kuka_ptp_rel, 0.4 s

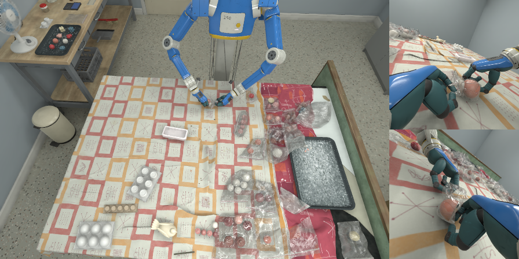R joints 16 42 -41 89 63 -42 -22, 489 -162 755, -8 7 -99, 67 74 0, 4, tips 17 32 107, 18 59 108, 7 44 74. L joints 61 23 -123 75 110 38 46, 475 -77 770, -14 -85 -50, -99 16 1, 0, tips 12 -44 105, 19 -53 109, 7 -45 63. Torso joints 700. Base. Camera 1497 -142 2072, -51 -4 -86, -7 100 -1

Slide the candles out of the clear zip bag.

R: GRIP(0.0)
R: SET_thumb({thumb_x -0.1, thumb_y 4.0, thumb_z 0.2})
R: SET_index({index_x 0.5, index_y -6.1, index_z 0.2})
